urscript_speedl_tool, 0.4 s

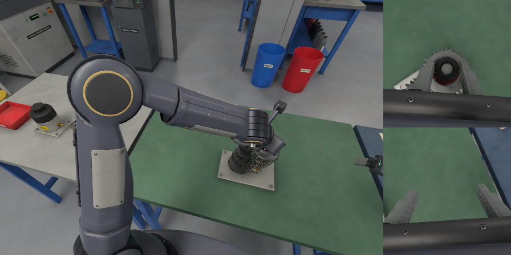R 539 484 263, 31 79 53, 87 0 -49, 90. L 255 495 371, 52 77 38, 59 0 -81, 37. Base. Camera 701, 0 75 66, 100 0 0

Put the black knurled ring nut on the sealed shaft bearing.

speedl(in_tool([0.000, 0.000, 0.000, 0.00, 0.00, 0.00]), a=5) # right
rq_move(45) # right
speedl(in_tool([0.000, 0.000, 0.000, 0.00, 0.01, 0.00]), a=5) # left
rq_move(143) # left
set_base([0.000, 0.000, 0.000])
